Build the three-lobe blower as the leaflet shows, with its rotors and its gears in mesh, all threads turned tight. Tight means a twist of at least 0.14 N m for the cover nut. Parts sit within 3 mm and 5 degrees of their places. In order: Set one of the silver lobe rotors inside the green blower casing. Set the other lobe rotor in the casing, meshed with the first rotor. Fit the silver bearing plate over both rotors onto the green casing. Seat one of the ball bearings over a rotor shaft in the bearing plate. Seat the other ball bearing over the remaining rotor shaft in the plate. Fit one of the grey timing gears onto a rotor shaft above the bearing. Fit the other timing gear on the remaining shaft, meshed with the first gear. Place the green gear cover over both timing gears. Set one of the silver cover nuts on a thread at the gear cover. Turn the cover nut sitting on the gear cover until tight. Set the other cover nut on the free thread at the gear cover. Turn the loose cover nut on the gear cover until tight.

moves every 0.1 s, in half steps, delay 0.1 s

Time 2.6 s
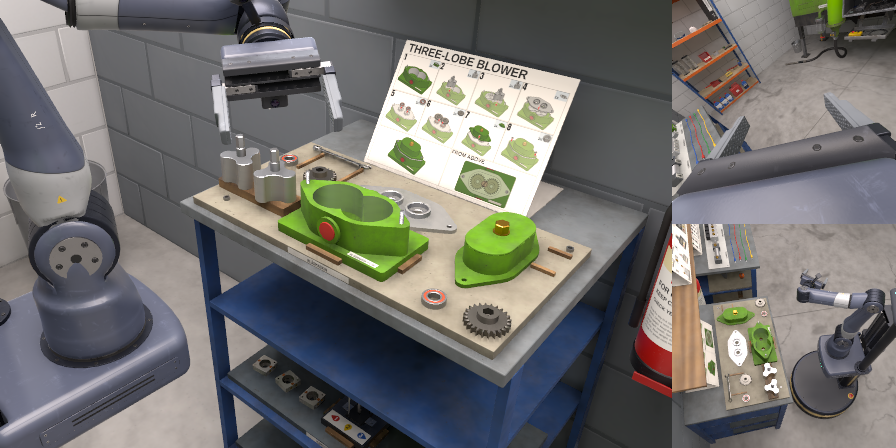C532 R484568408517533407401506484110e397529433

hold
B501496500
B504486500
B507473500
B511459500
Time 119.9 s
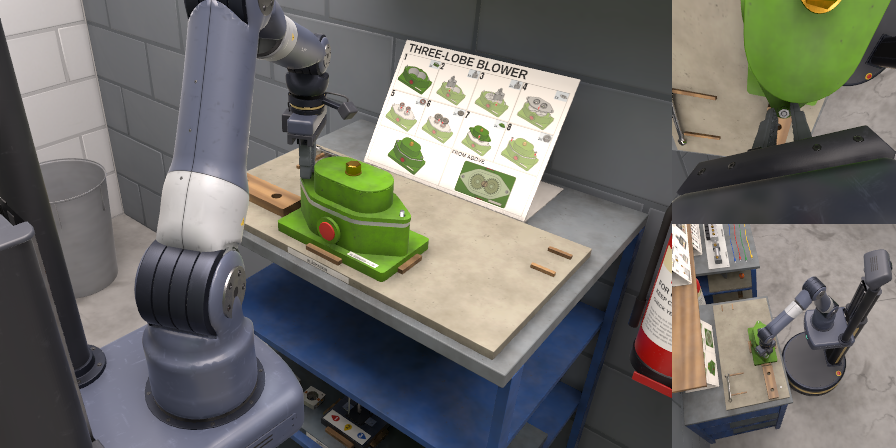C532 R485642524498600500487499401021e466540453

R499498497503384499500
R501498498501408498479
R501498498500454500500
hold
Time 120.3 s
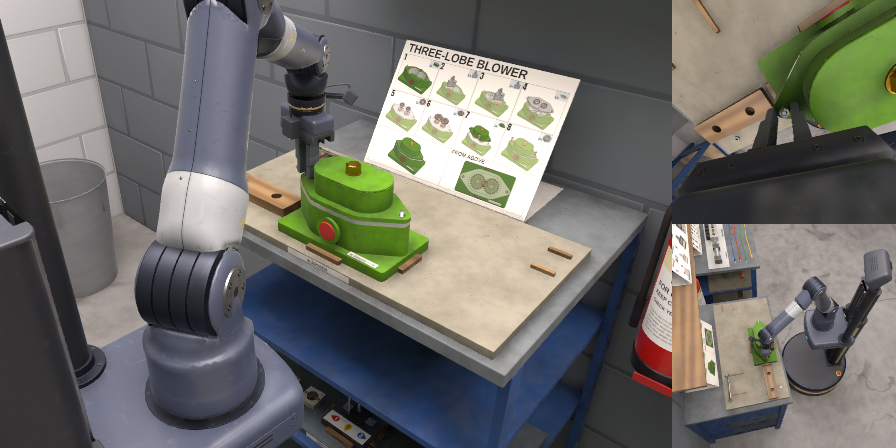C532 R485642524499600500563500422018e465540453

hold
R501498498500526500500
R501498498500572500500
R501498498500604500500
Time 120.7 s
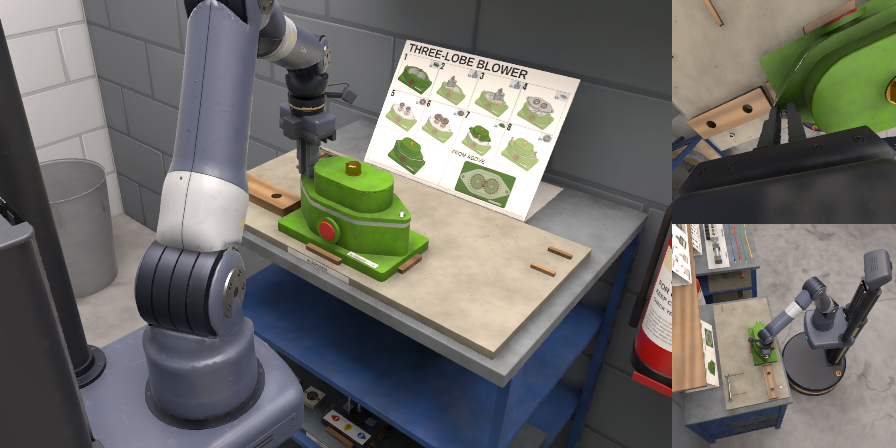C532 R485642524499600499555500417012e466540453

R501498498500616500500
R499498497499616502500
R499498497499618502500
R499498497499618502500
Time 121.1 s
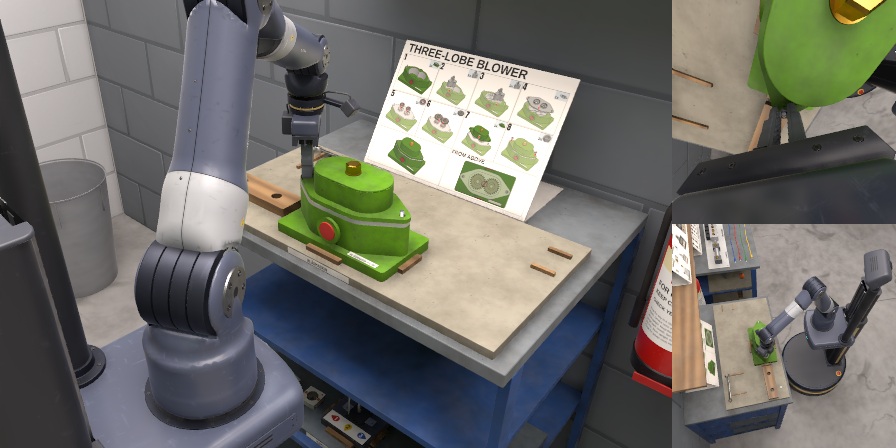C532 R485642524499600500473500404012e466540453

R499498497499616502500
R499498497499616502500
R499498497499618502500
R499498497499616502500
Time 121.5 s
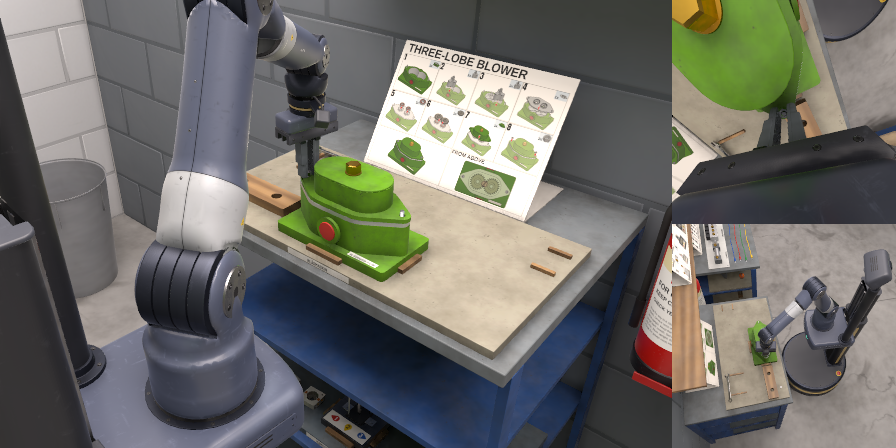C532 R485642524499600500414499450012e465540453

R499498497499618502500
R499498497499618502500
R499498497499616502500
R499498497501618503500
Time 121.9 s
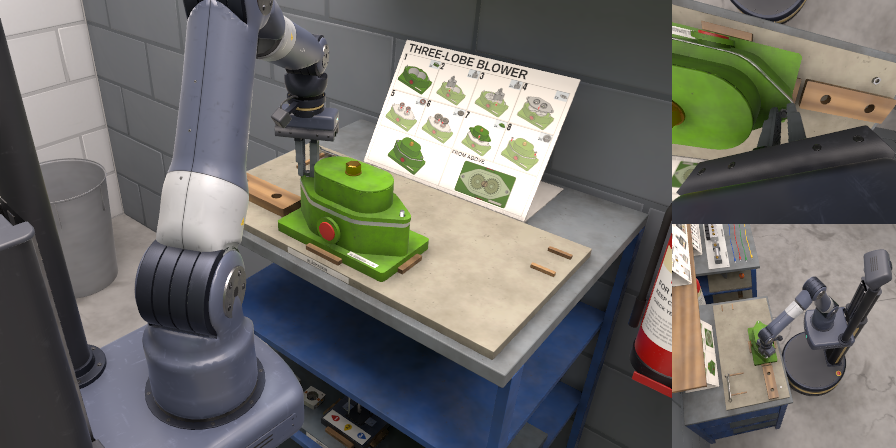C532 R485642524500600500410500543012e465540453

R499498497501618503500
R499498497499618502500
R499498497499616502500
R499498497499616502500
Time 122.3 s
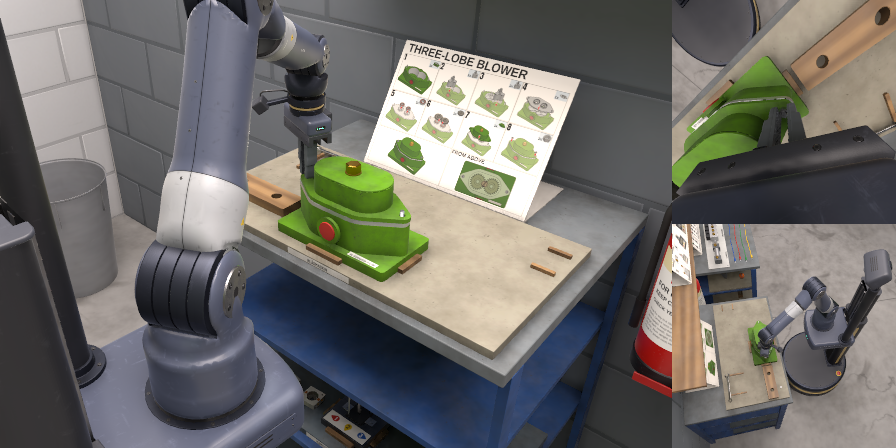C532 R485642524499600500476500597012e465540453

R499498497499616502500
R499498497499618502500
R499498497499618502500
R499498497499618502500
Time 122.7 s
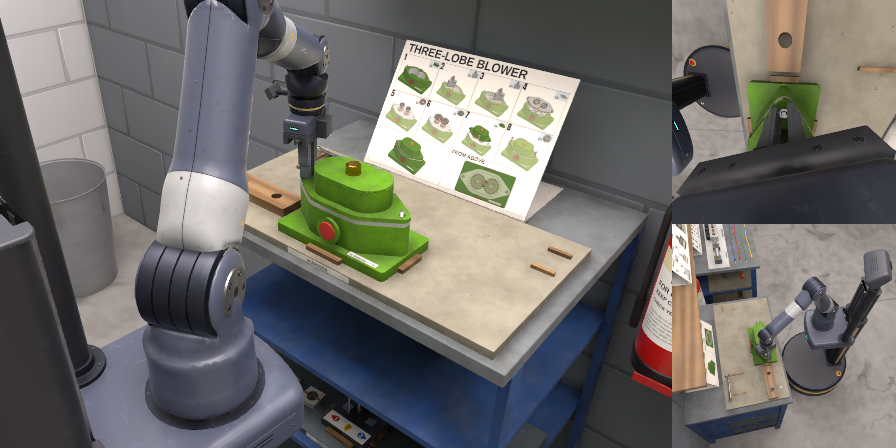C532 R485642524499600500559501581012e466540453

R499498497499614502500
R499498497500592500500
R499498497500544500500
hold
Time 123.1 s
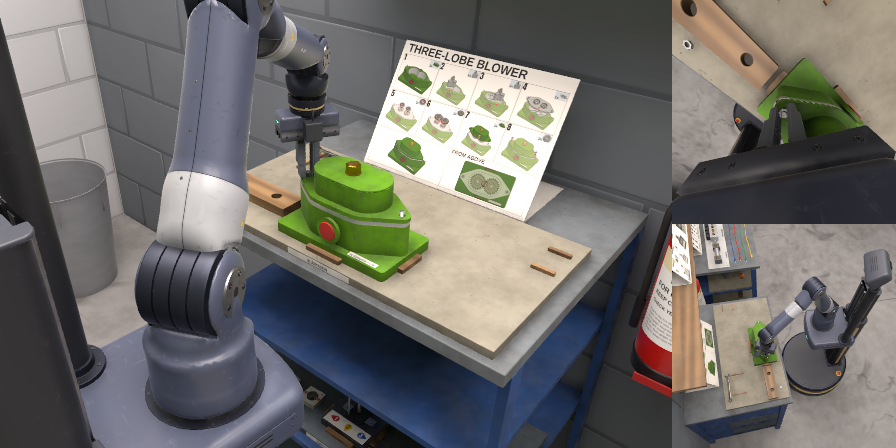C532 R485642524499600500598501522012e466540453

hold
R499498497500500500510
R499498497500500500509
hold
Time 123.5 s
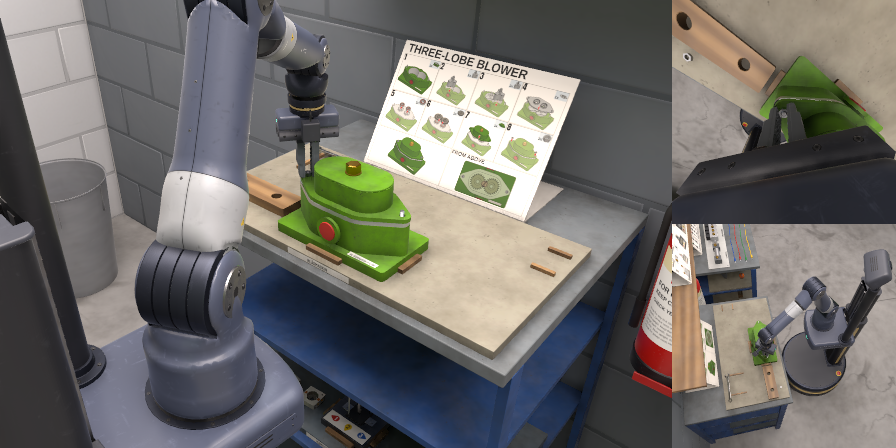C532 R485642524499600500598501520020e465540453

hold
R501500498500492500500
R501500498502452501500
R501498498502408501500
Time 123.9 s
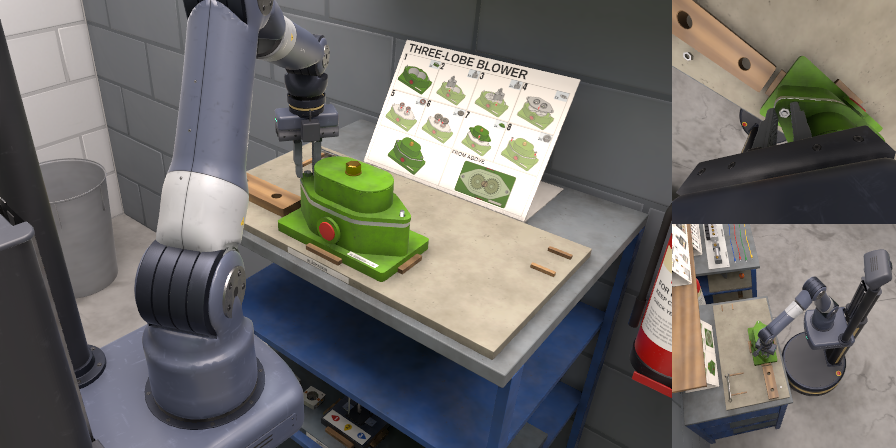C532 R485642524499600500596501527021e466540453

R501498498501388498500
R501498498501382498500
R499500497500384500500
R499498497502386501500
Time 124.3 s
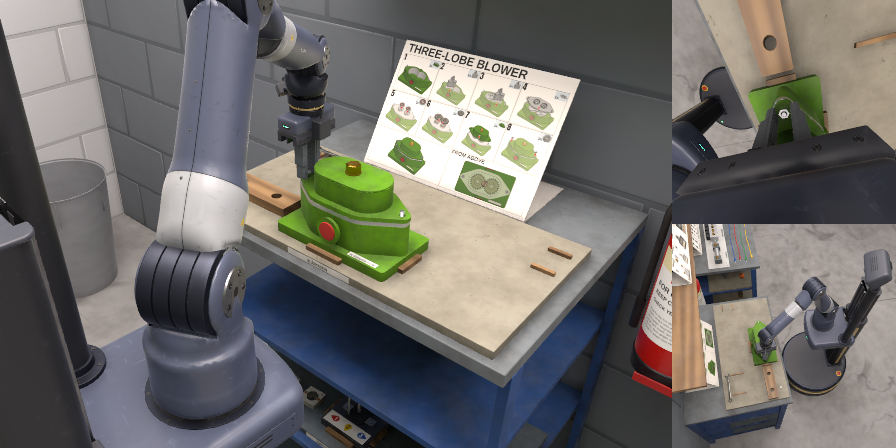C532 R485642524499600500545501589021e466540453

R501498498503384499500
R502498497503382499500
R501500498501382498500
R501498498501384498500
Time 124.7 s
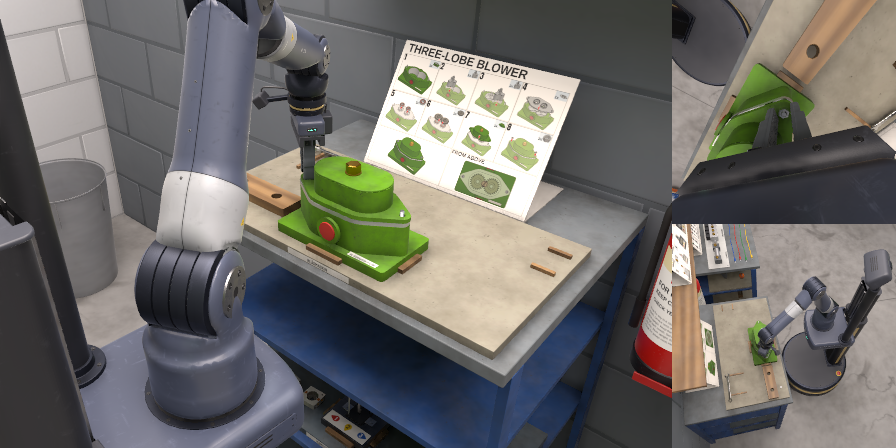C532 R485642524499600500471499596021e466540453

R499498497501384498500
R499498497500384500500
R499498497500384500500
R501500498503382499500
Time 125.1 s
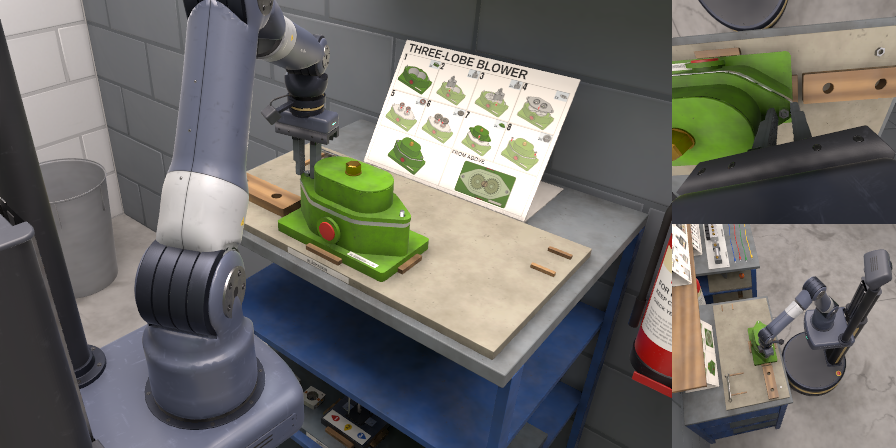C532 R485642524499600500404499529021e466540453

R502500497503384499500
R501498498501384498500
R501498498501384498500
R499498497501386498500
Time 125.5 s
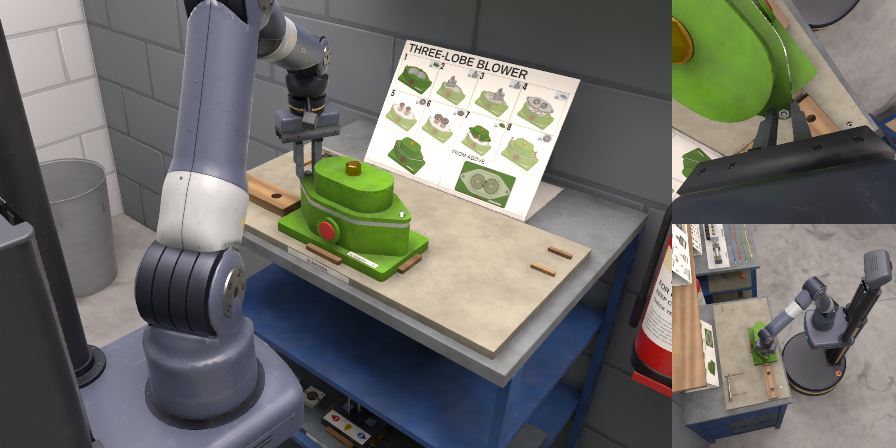C532 R485642524499600500411499454021e466540453

R499498497500384500500
R499498497500384500500
R501500498503384499500
R502500497503384499500
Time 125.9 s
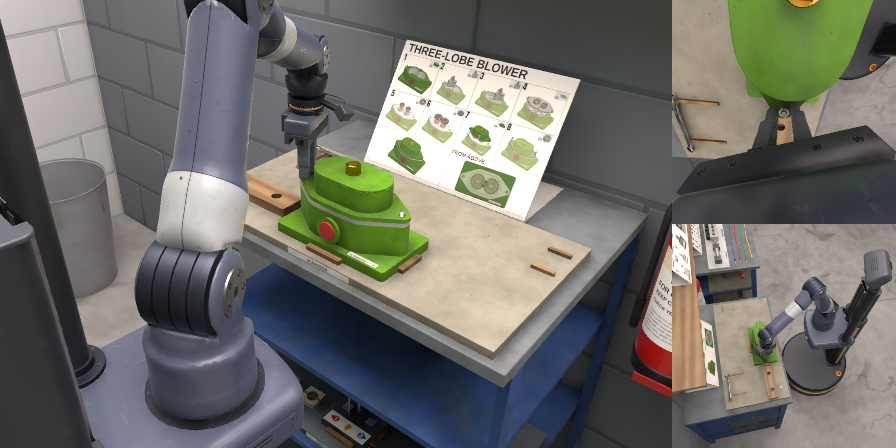C532 R485642524498600499487499401021e466540453

R501498498501382498500
R501498498501390498479
R499498497500432500500
hold
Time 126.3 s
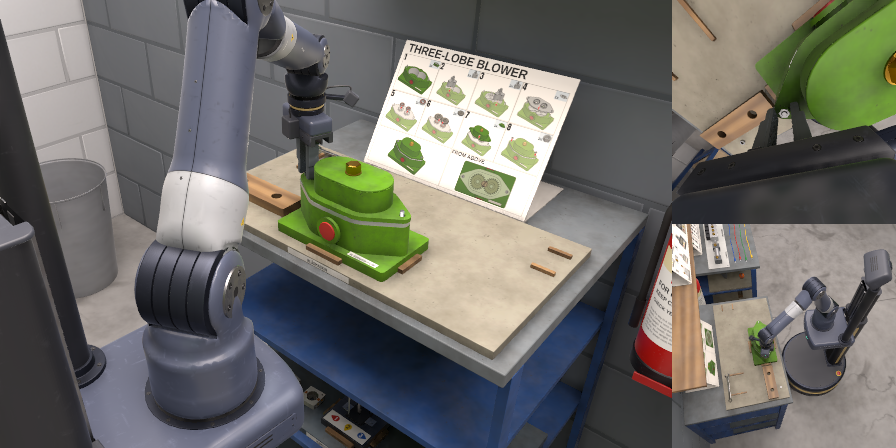C532 R485642524499600500563500422016e466540453

hold
R501498498502508501500
R501498498500548500500
R501498498500592500500
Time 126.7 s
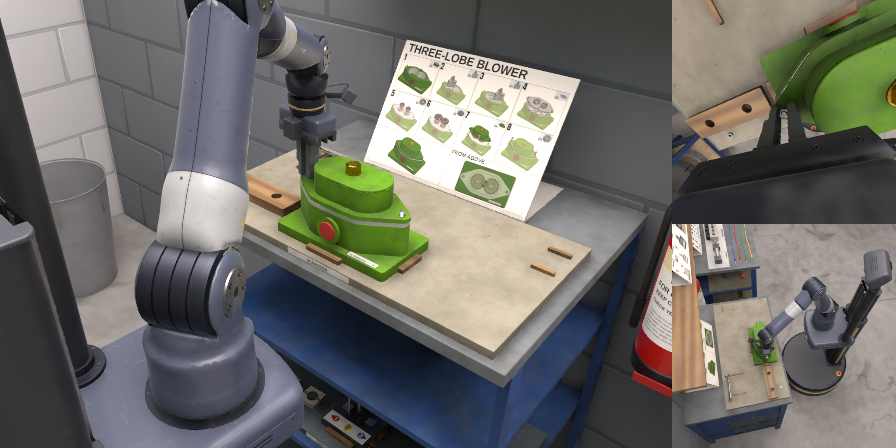C532 R485642524498600500561501421012e466540453

R501498498500612500500
R501498498500616500500
R501498498499616502500
R499498497499616502500
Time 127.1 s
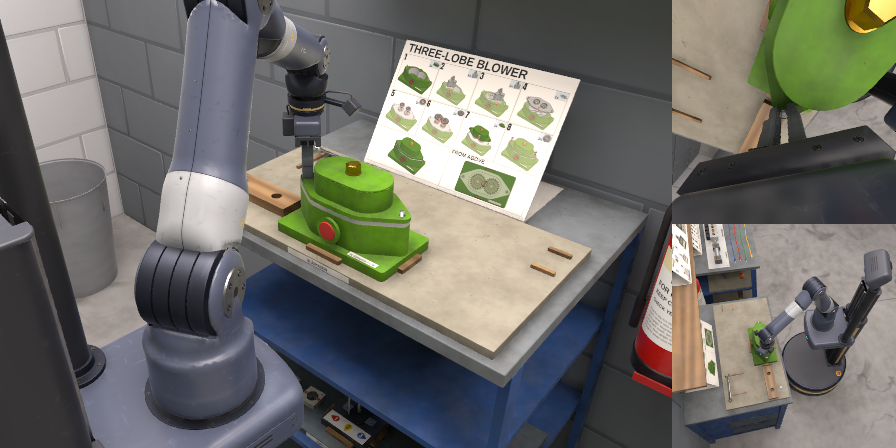C532 R485642524499600500494500400012e466540453

R499498497499618502500
R499498497499616502500
R499498497499618502500
R499498497499616502500
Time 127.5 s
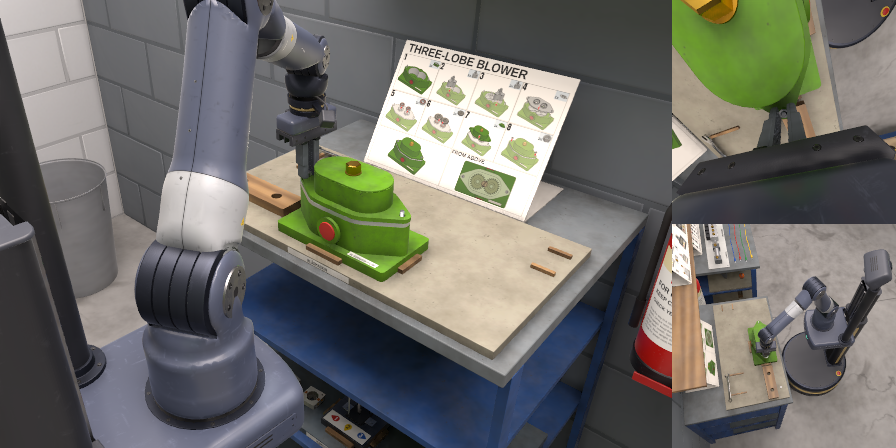C532 R485642524499600500414499449012e465540453

R499498497499618502500
R499498497499616502500
R499498497498616503500
R499498497498614503500
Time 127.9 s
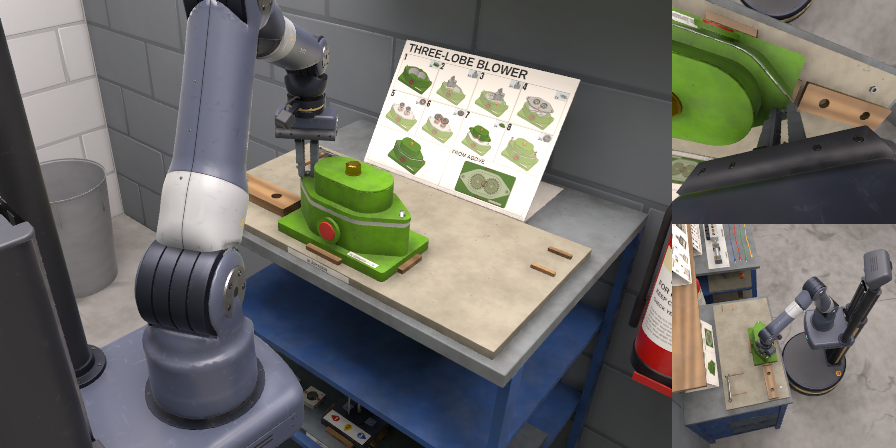C532 R485642524500600500406500534012e466540453

R499498497499616502500
R499500497500620500500
R499500497499614502500
R499500497499616502500
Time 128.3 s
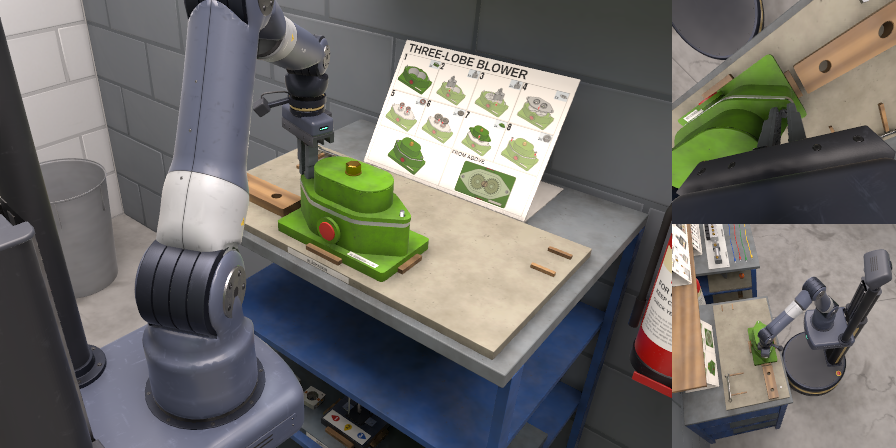C532 R485642524499600500466500594012e466540453

R499500497499616502500
R499500497499618502500
R499500497499618502500
R499500497499616502500
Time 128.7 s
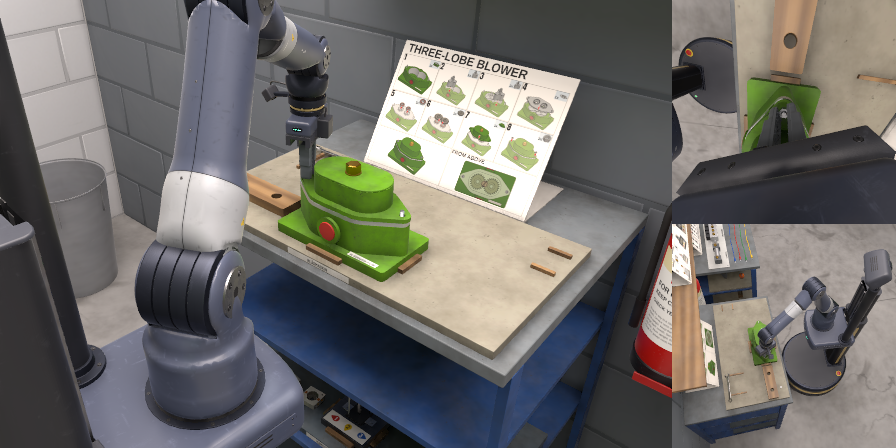C532 R485642524499600500540501592012e466540453

R499500497499616502500
R499500497499610502500
R499498497499568502500
R499498497500526500500
